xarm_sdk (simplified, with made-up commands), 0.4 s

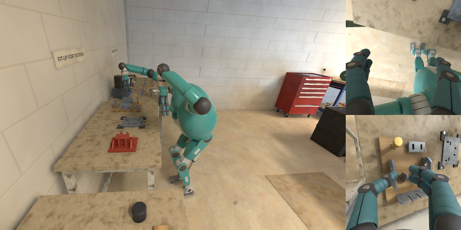R 491 -351 150, -18 43 -89, 18 90 39, 22, tips 0 -20 145, 12 19 147, -12 19 147. L 335 307 224, 0 0 -100, 0 -100 0, 126, tips 0 75 145, 12 -74 147, -12 -74 147. Base. Camera 577 1198 619, -30 -85 -43, -95 31 5
right.set_servo_cartesian([490.6, -350.7, 149.8, 156.0, -14.1, 174.6])
right.set_gripper_position(148)
right.move_thumb(0.0, -20.0, 145.4)
right.move_index(11.5, 19.0, 146.6)
right.move_middle(-11.5, 19.0, 146.6)
left.set_servo_cartesian([335.2, 306.8, 224.1, -180.0, 0.0, 0.0])
left.set_gripper_position(850)
left.move_thumb(0.0, 75.1, 145.4)
left.move_index(11.5, -74.1, 146.5)
left.move_middle(-11.5, -74.1, 146.5)
base.move(0.0, 0.0, 0.0)

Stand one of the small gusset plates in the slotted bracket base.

right.set_servo_cartesian([534.3, -291.6, 156.0, 164.1, -16.2, 173.0])
right.set_gripper_position(152)
right.move_thumb(0.0, -20.6, 145.6)
right.move_index(11.5, 19.4, 146.7)
right.move_middle(-11.5, 19.4, 146.7)
left.set_servo_cartesian([335.0, 307.2, 224.4, -180.0, 0.0, 0.1])
base.move(0.0, -0.1, 0.0)
